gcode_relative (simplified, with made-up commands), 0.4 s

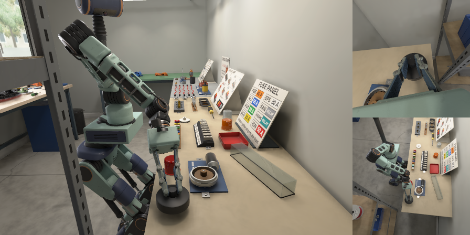R 359 -489 872, 27 -77 -57, -95 -32 -1, 24. Camera 436 -971 1239, -11 94 -32, 99 11 -3

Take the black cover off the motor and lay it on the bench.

G91 G1 X-1.0 Y-1.1 Z-20.7 A-0.3 B0.3 C-0.2 S0.6
